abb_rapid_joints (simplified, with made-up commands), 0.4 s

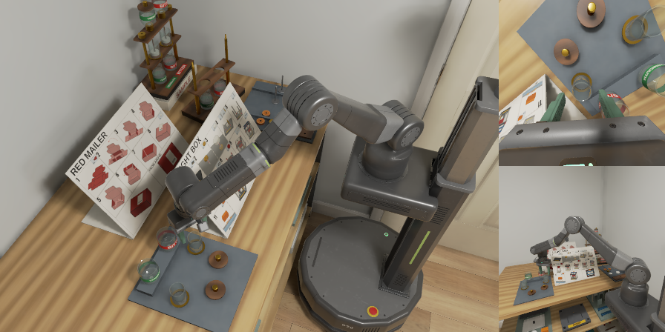R joints -50 62 50 0 69 83, 543 476 100, 0 0 -100, 54 84 0, 61. Torso joints 534. Base. Camera 162 1042 1165, 22 -61 -76, -94 -34 0
MoveAbsJ [-50.1,61.8,49.5,-0.1,68.7,82.9], v10, fine, tool0;
g_MoveTo 61.0;
Set_torso [534.4];
Set_base [0.0,0.0,0.0];

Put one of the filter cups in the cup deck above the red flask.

MoveAbsJ [-50.1,62.9,50.0,-0.1,67.1,82.8], v50, fine, tool0;
